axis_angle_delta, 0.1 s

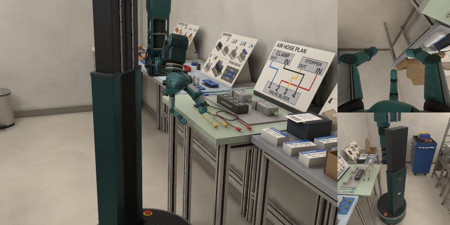R 324 -206 134, 62 -3 -78, 66 56 50, 72, tips 0 -51 153, 35 20 153, -35 20 153. Base. Camera 760 -1366 535, -40 86 -31, 91 43 1

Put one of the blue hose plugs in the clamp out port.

position: 4.2 5.9 0.2; rotation: 0.63 -0.68 0.37 9.4; gripper: 5.1; thumb: 0.0 1.2 0.0; index: -1.1 -0.6 0.0; middle: 1.1 -0.6 0.0
base: 0.0 0.0 0.0
